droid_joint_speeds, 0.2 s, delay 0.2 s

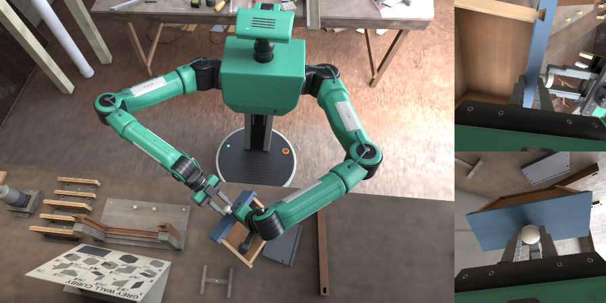R joints 106 50 -105 113 -84 28 3, 617 -85 289, 41 71 -57, -86 50 1, 30. L joints 101 16 -95 69 -48 79 20, 641 -42 290, -28 -49 -83, -41 -72 56, 18. Torso joints 621. Base. Camera 899 13 1269, -46 -11 -88, -13 99 -5

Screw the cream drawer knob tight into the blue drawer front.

[0.13, -0.03, -0.20, 0.01, 0.06, -0.14, 2.22, 0.81, -0.01, 0.00, 0.00, 0.01, -0.01, -0.01, 0.00, 1.00, 0.010, 0.000, 0.000, 0.00]
